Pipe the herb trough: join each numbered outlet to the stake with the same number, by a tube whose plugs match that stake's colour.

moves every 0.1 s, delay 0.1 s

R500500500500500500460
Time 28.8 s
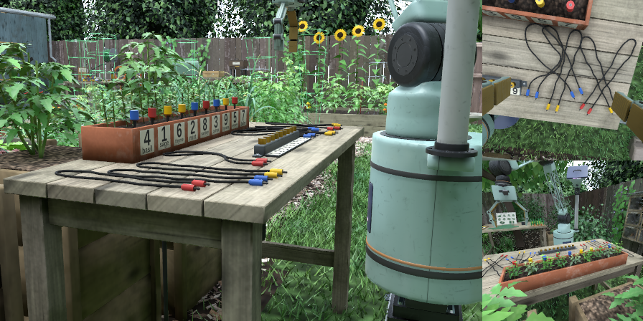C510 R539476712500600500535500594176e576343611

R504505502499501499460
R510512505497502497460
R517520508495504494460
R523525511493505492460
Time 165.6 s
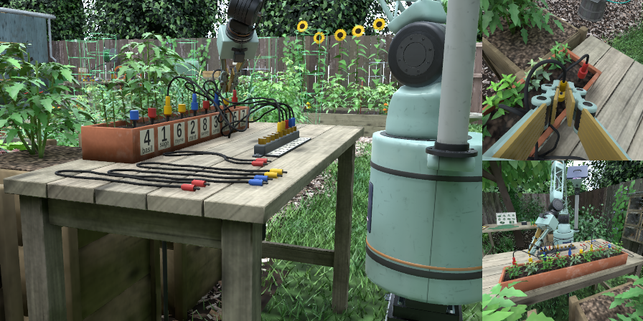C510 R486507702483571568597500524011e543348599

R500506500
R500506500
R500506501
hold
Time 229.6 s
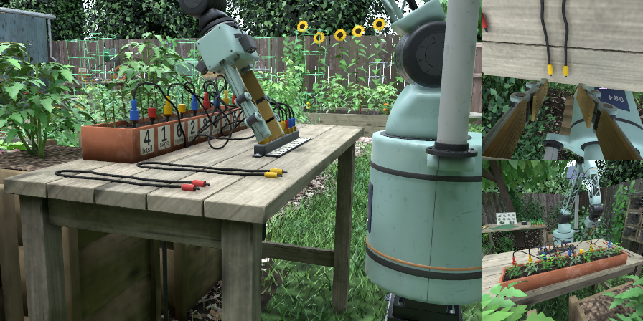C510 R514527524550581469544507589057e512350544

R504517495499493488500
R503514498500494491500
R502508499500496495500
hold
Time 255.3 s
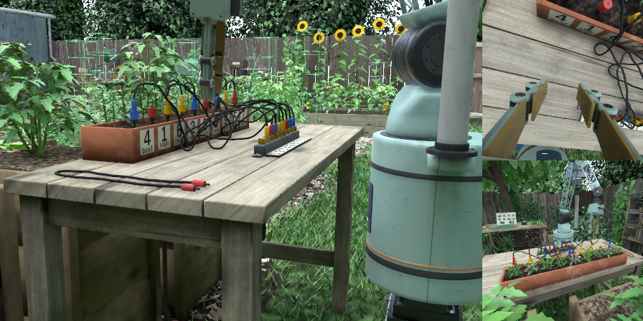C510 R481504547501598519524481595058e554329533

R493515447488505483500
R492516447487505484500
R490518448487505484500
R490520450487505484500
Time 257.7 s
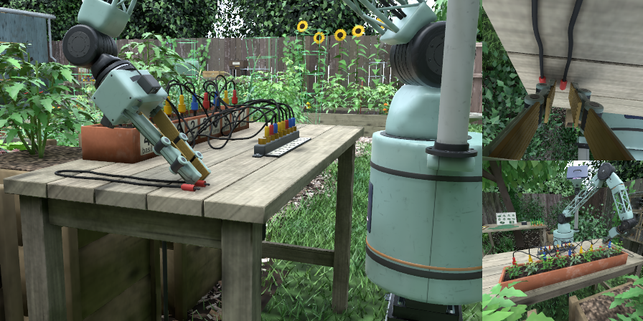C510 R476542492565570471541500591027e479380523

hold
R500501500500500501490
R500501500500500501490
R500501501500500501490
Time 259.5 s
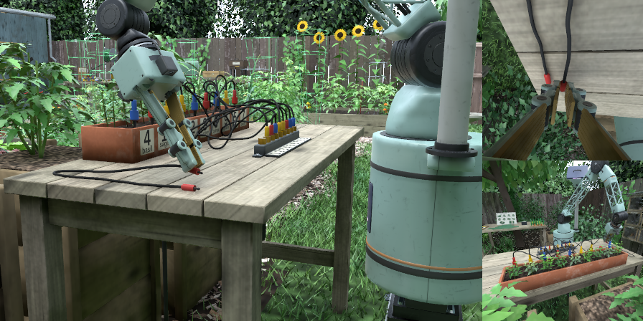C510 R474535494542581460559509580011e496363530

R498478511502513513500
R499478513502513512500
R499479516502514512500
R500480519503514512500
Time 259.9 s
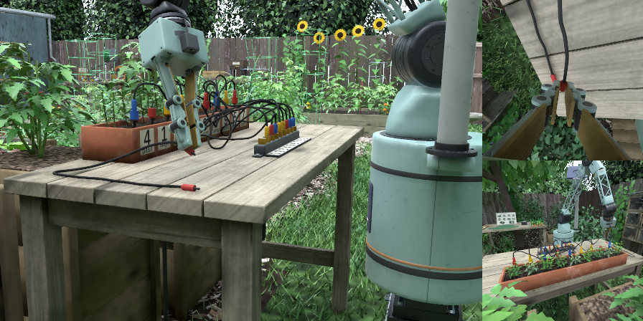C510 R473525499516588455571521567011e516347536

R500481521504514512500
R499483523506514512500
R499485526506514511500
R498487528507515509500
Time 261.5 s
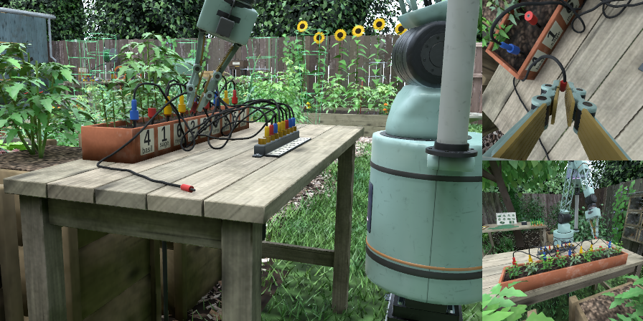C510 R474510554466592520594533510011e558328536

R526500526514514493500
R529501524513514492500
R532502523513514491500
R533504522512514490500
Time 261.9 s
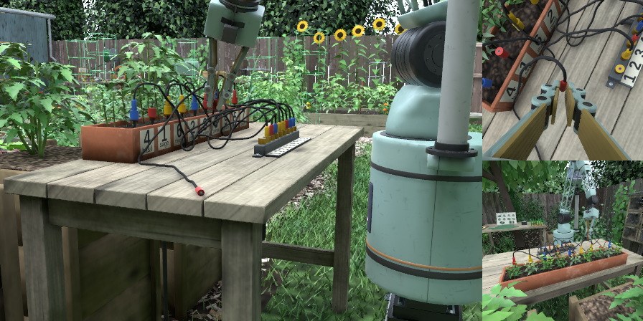C510 R486510566480589542597524496011e554329532

R534506520512514489500
R533511519511514488500
R531516517511514488500
R526521514510513489500
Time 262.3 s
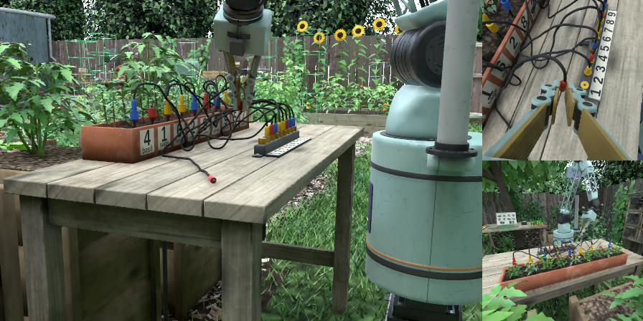C510 R501512575502582557597512479011e543333530

R520525509508511490500
R511526505506508492500
R504524502504506494500
R501515500502503497500
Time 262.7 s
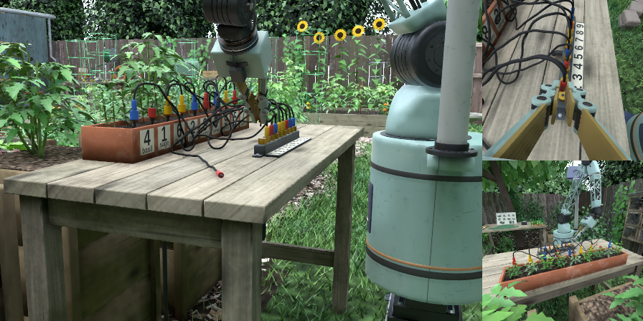C510 R511523580525572565593501463011e513349527

hold
R500500500499500501500
hold
hold
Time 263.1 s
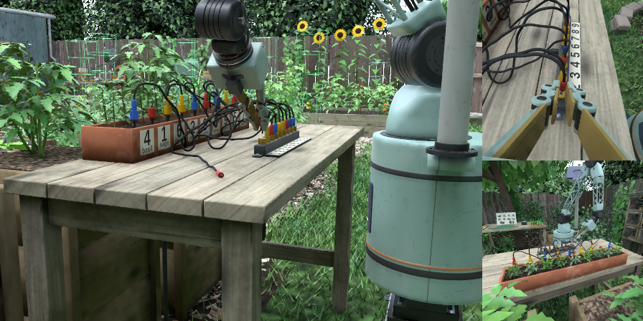C510 R511526580527571565592500461011e511350527

R500504500
R500507500
R499508500
R499507500
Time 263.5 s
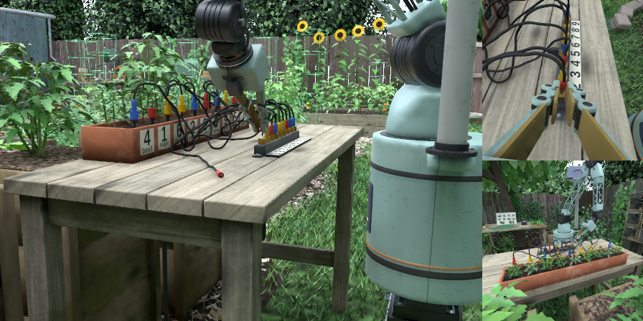C510 R511528580528571565592500461011e509352527

R500506500
R500505500
hold
hold
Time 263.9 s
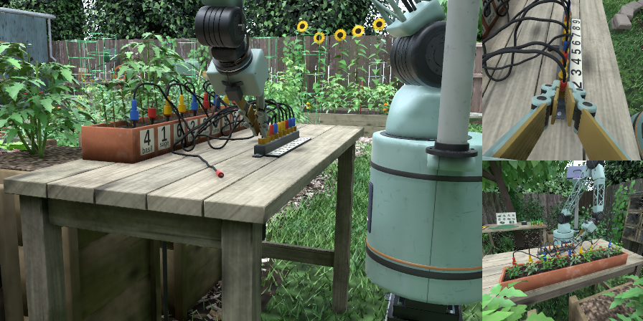C510 R511530580527570566592500461011e507354526

hold
R500506500499500501500
R500510500
R500513501498500501500
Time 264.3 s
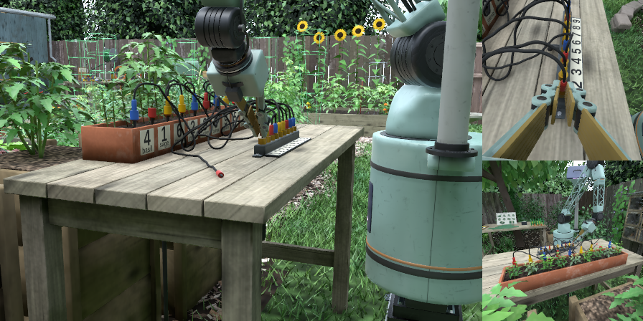C510 R511530580527570566592500461011e506354526

R501516502496500501500
hold
hold
R500511501
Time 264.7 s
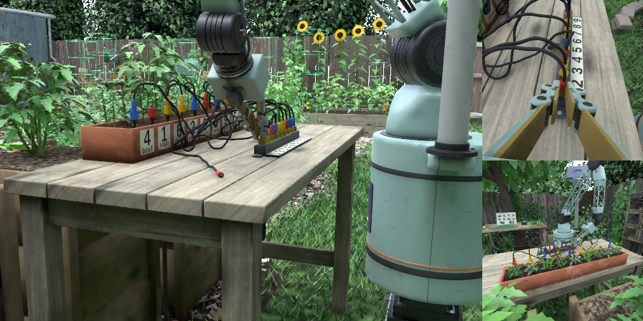C510 R511532580527570566592501462011e504356526

hold
R500510501
R500506501497500501500
R500502500498500501500
R500500500
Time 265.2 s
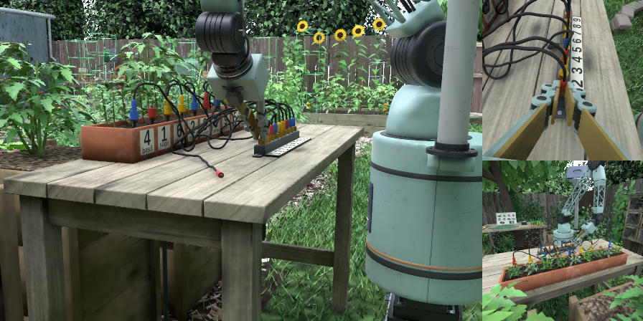C510 R511532580527570566592500462011e504356526

R500499499499500500500
hold
hold
R500499499500500500516
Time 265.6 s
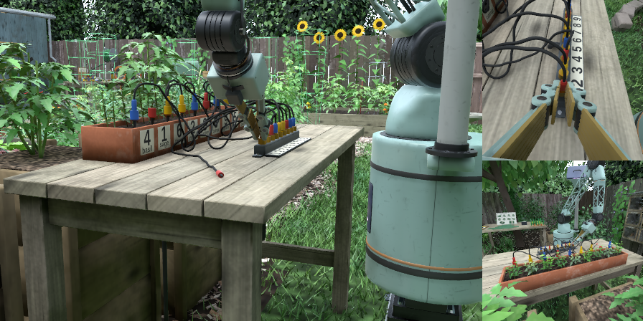C510 R511532580527571565592500462011e505355526

hold
hold
hold
hold
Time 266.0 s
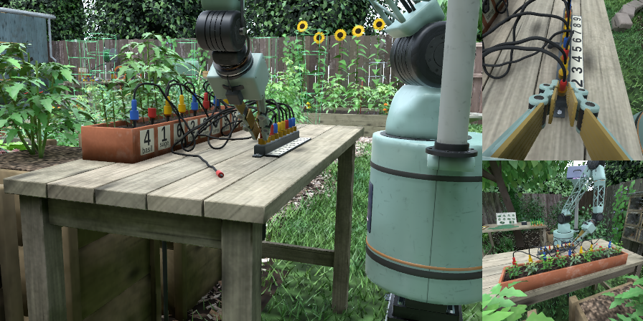C510 R511532580527571565592500462027e505355526

hold
R499499500
R498495496
R496490491
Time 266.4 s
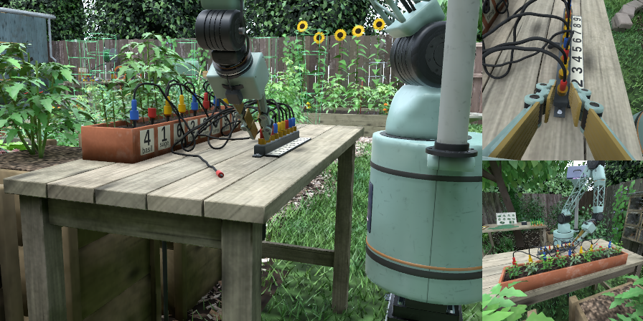C510 R511531580527571565592500462027e505355526

R493483483
R490476478
R488471476498498503500
R485472478496495507531
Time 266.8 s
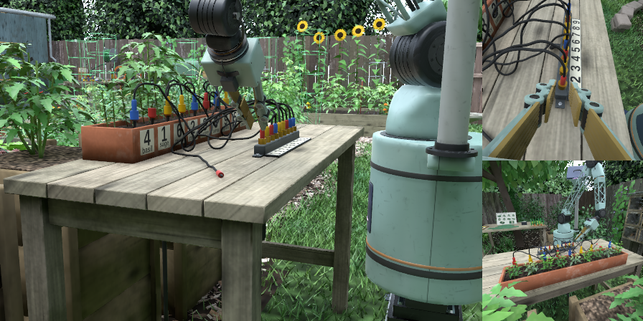C510 R508523572526571565593501462027e513350522

R483475479494493510500
R478481478493492512500
R475487477492491512500
R472492476491489513500
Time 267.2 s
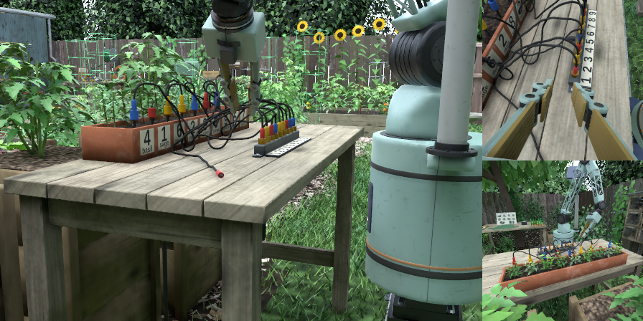C510 R499513562507579560595513472044e535337520

R470496477489489513500
R470499477488489512500
R468503477487489511500
R469504475486489511500
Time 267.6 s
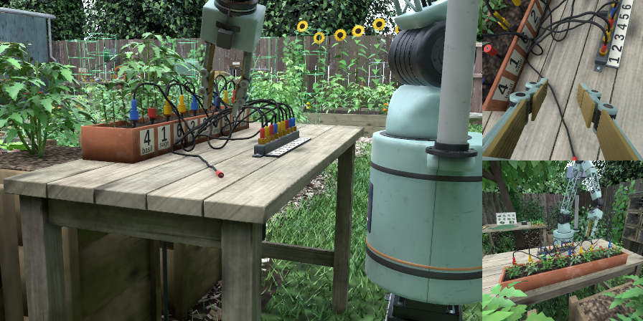C510 R484512550482587545595527486058e549331523

R472505475484489509500
R475505474483489507500
R479505475482490506500
R485505475482490504500
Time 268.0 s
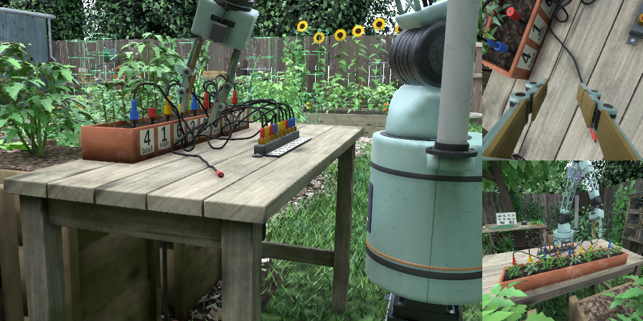C510 R474514540469592525594534492058e552330526

R492505475481490502500
R497506476481491500500
R503506478481491499500
R508507479481491497500
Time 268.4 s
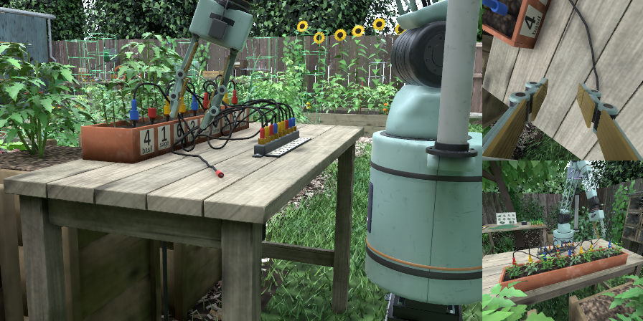C510 R472516530466594497594534496058e551330533

R515509482482491494500
R521511485483490493500
R523512487483490492500
R522513489484490491500
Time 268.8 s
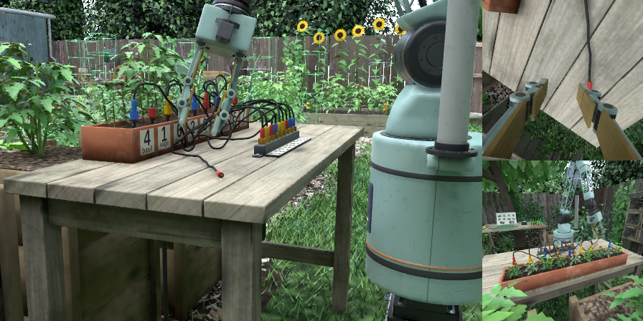C510 R480521521477592467597525503058e542334543

R518514491485490489500
R516515493485490489500
R512516494486490489500
R508517495486489489500
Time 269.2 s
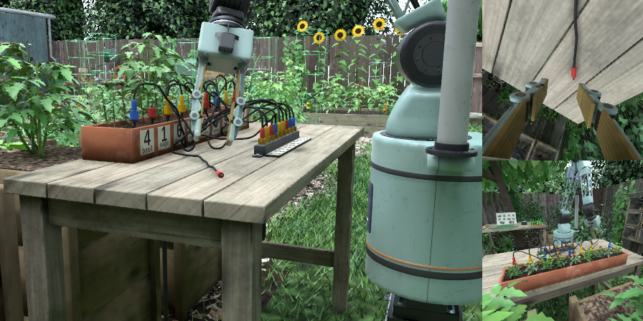C510 R486526518494586449598514512058e530340551

R504516496487490489500
R502515498488491490500
R501512498490493492500
R499510499493494495500
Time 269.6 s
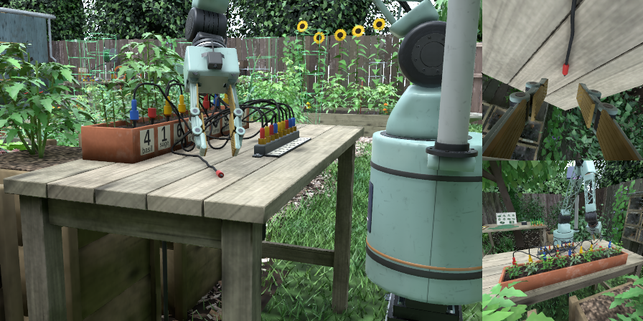C510 R487532517515575435597502524058e510354561

R500505499496497497500
hold
hold
hold
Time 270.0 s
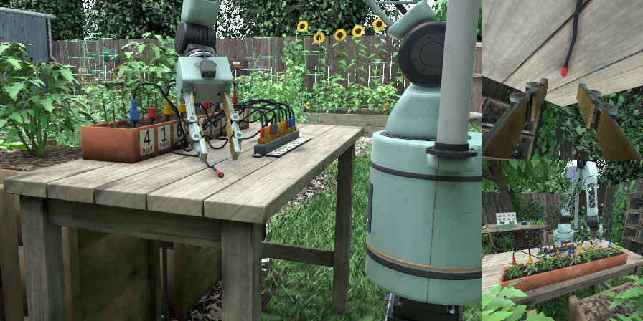C510 R487534516520570432596500528058e502361565

R500508501500501501469
R500515501
R499517501500501500500
R500515501501501500500
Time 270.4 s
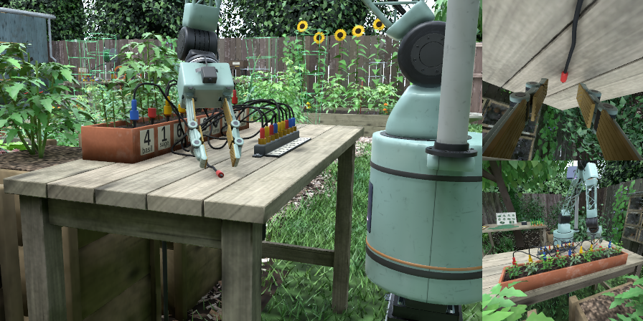C510 R487538517519570431596500527054e499363566

R500512501
R500507500
hold
R500501500
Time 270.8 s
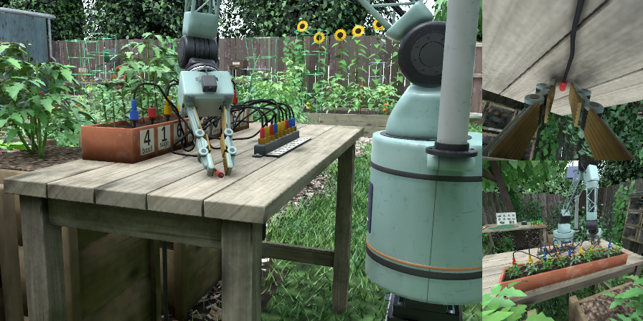C510 R487542517519571432596500526027e495367567

R500501500500500500490
R500501500500500500490
R500501500500500500490
R500501500501500500476
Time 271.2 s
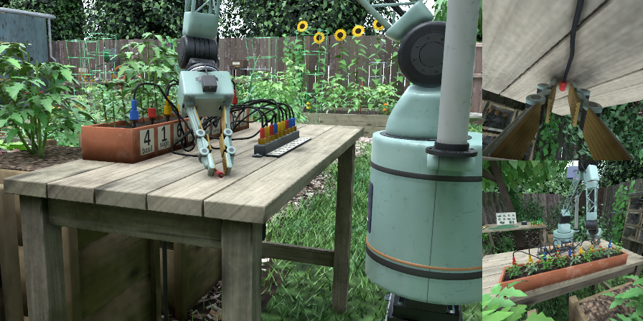C510 R487542517519571432596500526017e495367567

hold
hold
hold
hold
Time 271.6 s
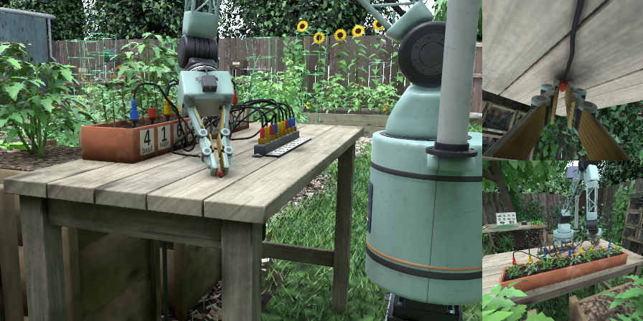C510 R487542517519571432596500526011e495367567

hold
hold
R500493499503500504500
R500486499506499507500
R501478499509498510500
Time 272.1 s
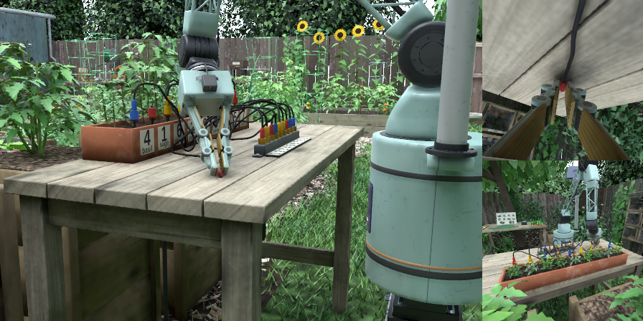C510 R487542517517572433596501526011e497365566

R499475501511498512500
R500472503511498514500
R498472506511498514500
R495471510511499514500
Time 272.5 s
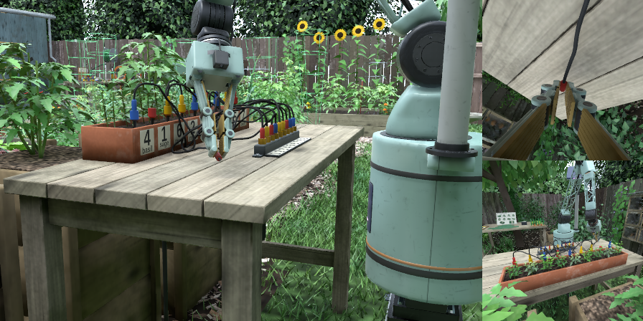C510 R487531517505583445594515530011e517348556

R493472515512500514500
R491474520513500514500
R489476524514500513500
R486478528515501512500
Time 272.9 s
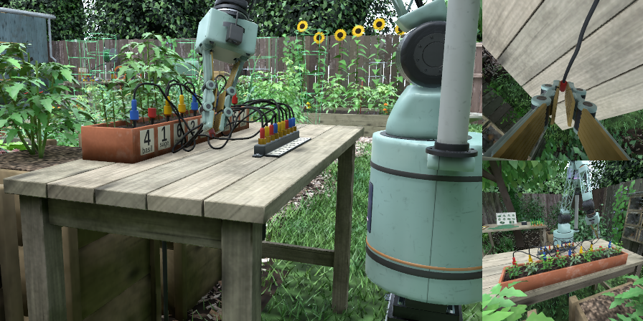C510 R483518525484591462588530536011e548332546

R484479531515501512500
R483481533516501512500
R483483535517502511500
R482485536518502509500
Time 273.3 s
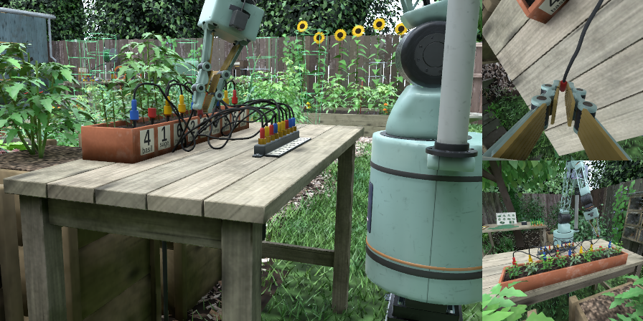C510 R477508539467593482583537542011e563327542

R482487536519502508500
R481490534520502507500
R482492533521502506500
R481495531521502503500
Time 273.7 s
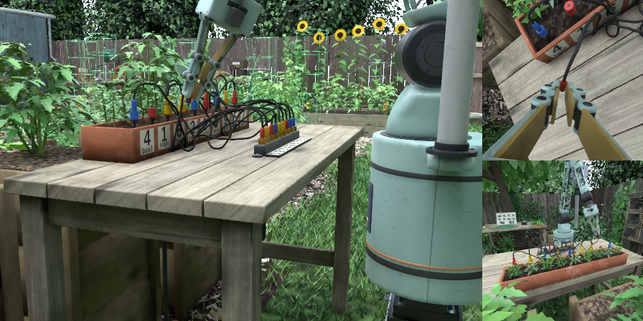C510 R470504552458591504580535549011e566326540

R481498528521503502500
R481503525521503500500
R479503521521503500500
R480506517520503499500
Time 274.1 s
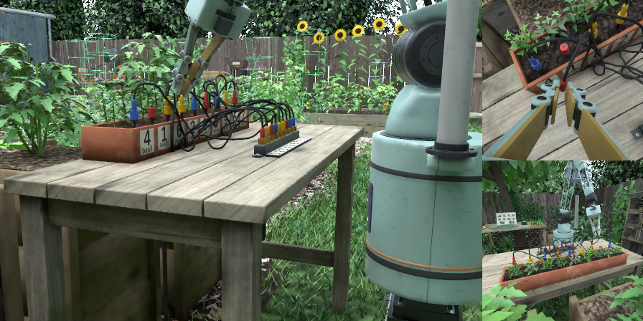C510 R461503566456583534580520556011e553330535

R481507515519502498500
R481507515517501498500
R480507516513501498500
R480507516508501499500
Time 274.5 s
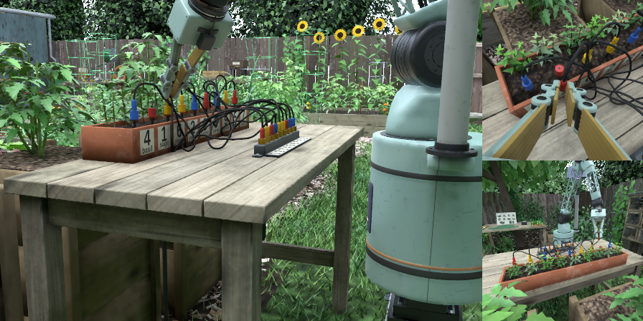C510 R453505573460574555582503557011e535337530

R481505516
R484502515501500501500
R486501514
R489500510
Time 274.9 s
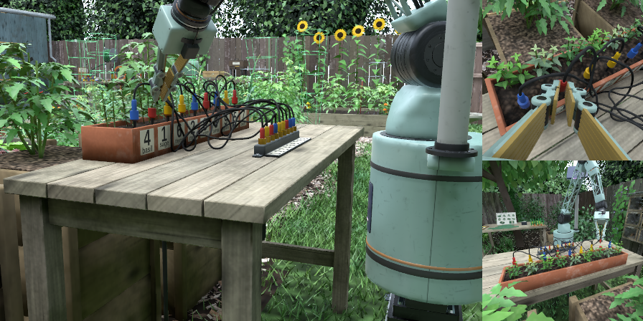C510 R446507579461571558583499556011e529340532

R492500507
R496500503
hold
R500500499
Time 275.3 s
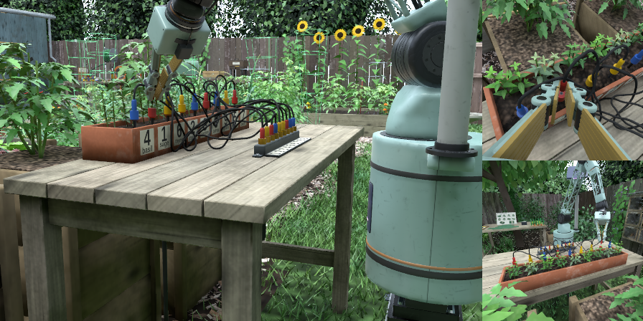C510 R442507583461571558583500556011e527340534

hold
R500500500
hold
R500503500
R500507500
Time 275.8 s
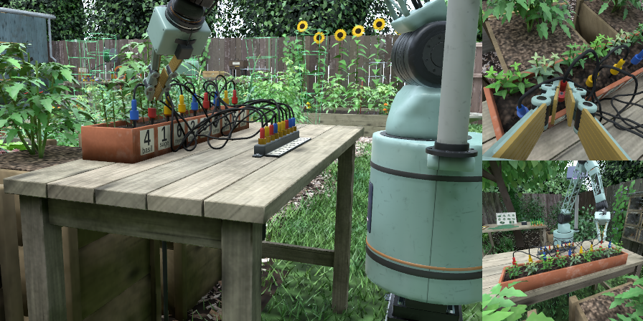C510 R442507583460571558583500556011e527341534

R500508500
R500507500
R500506500
R499505501
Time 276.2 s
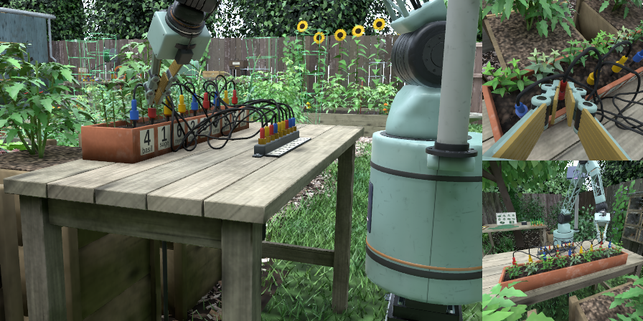C510 R442509583460571559583500556011e524342534

R499503501
R499503501
hold
hold
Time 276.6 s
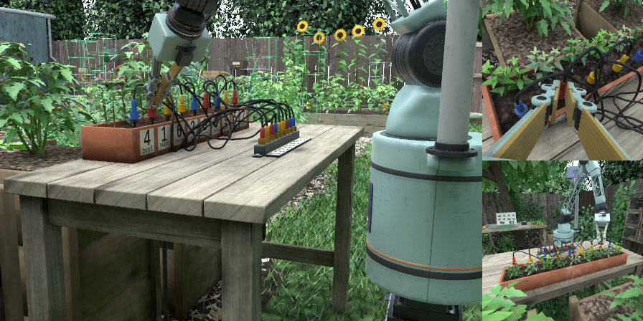C510 R442510583460571559583500556011e524343533

R499507501
R499511501499500499500
R499513501498500499500
R499516501
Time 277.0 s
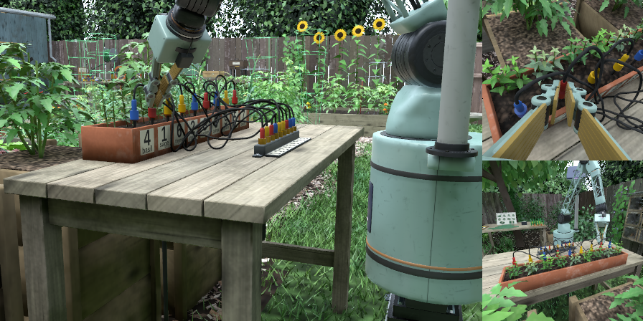C510 R442511583460570559583500556011e522343533

R499516502
hold
hold
R500506500
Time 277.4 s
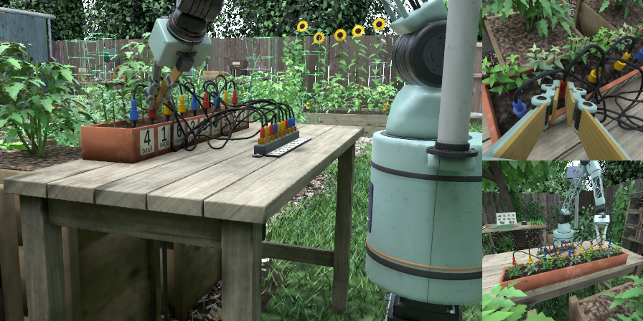C510 R442512583459569559583500556011e520344533

R500502500498500498500
R500501500499500499500
R500500500
R500499499
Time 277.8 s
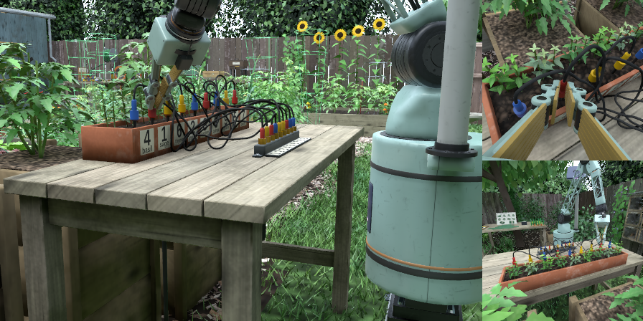C510 R442512583460571559583500556011e522344534

hold
hold
R500499499500500500516
hold
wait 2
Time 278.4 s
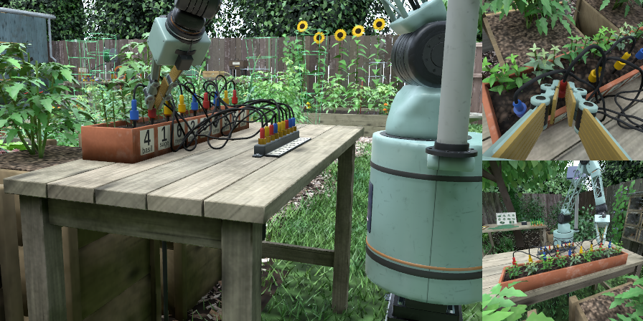C510 R442512583460571559583500556019e521344533

hold
hold
R502498498
R504493495
R508486489
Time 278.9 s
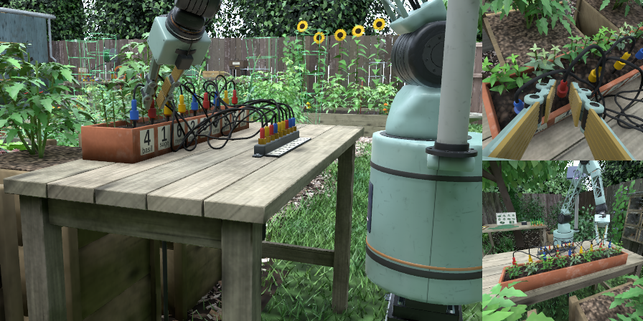C510 R442512582460571559583500556027e522343533

R512479482
R516470477
R517463476
R515456479500500500533
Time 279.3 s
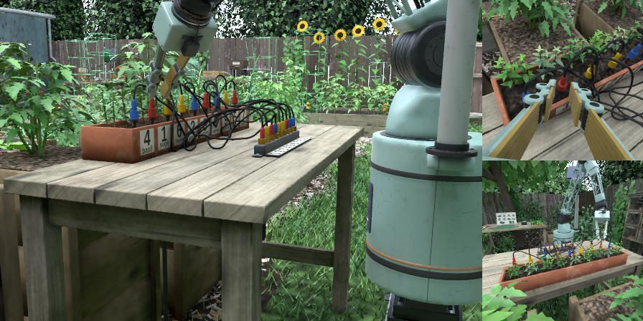C510 R448500574460570559583500556027e539335528

R511452484
R507453490
R503470496
R500489499
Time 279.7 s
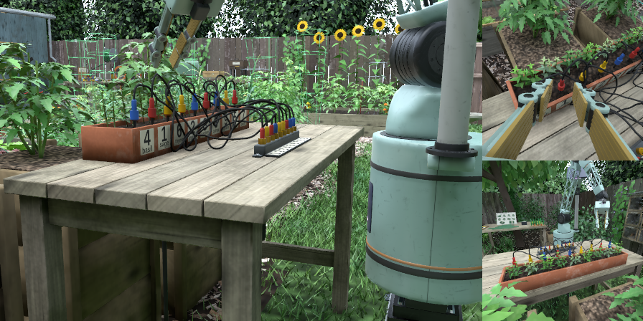C510 R453483568459570559582500557047e557328528

hold
hold
hold
hold
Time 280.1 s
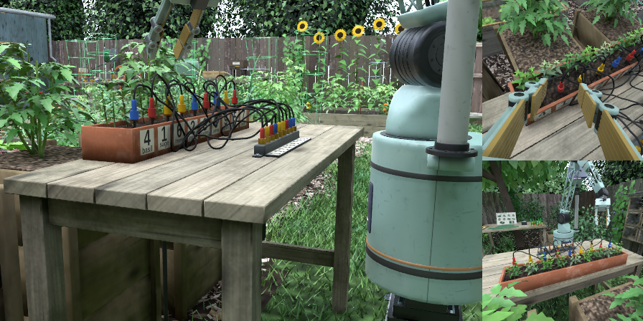C510 R453480567460570559583500556060e559328528

hold
hold
hold
hold
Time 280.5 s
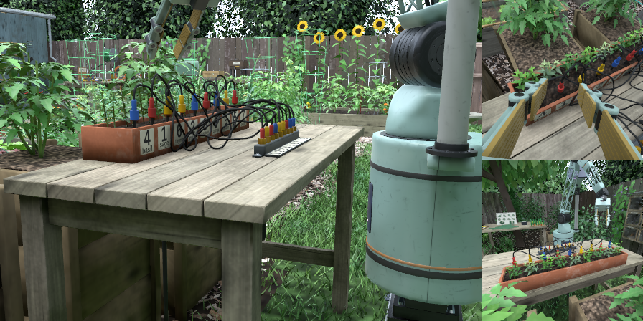C510 R453480567460570559583500556060e559328528

hold
hold
hold
hold
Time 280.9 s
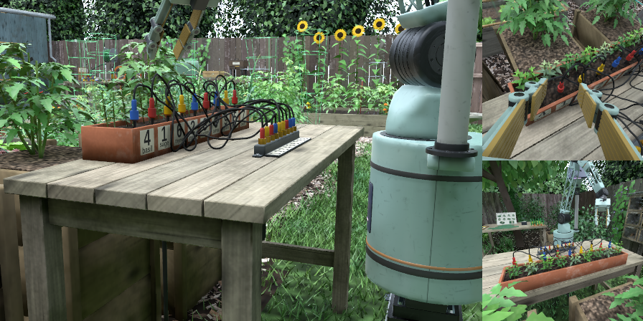C510 R453480567460570559583500556060e559328528

done
